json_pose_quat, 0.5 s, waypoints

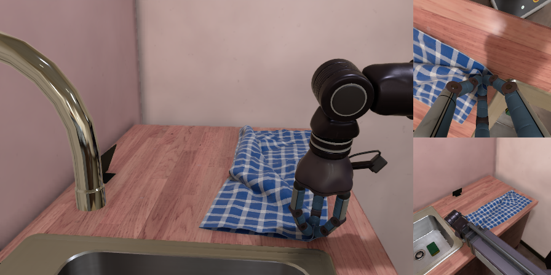R 369 -363 25, -12 -17 -98, 86 48 -19, 2, tips 0 -8 148, 8 4 148, -8 5 149. Camera 896 -37 369, -63 -71 -30, -75 66 -1
{"arm": {"position": [0.369, -0.363, 0.025], "rotation": [0.008, -0.498, -0.861, 0.105], "gripper": 0.002, "thumb": [0.000, -0.008, 0.148], "index": [0.008, 0.004, 0.148], "middle": [-0.008, 0.005, 0.149]}}

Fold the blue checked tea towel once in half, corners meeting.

{"arm": {"rotation": [0.009, -0.498, -0.861, 0.105], "gripper": 0.042, "thumb": [0.000, -0.030, 0.146], "index": [0.027, 0.016, 0.146], "middle": [-0.027, 0.015, 0.147]}}
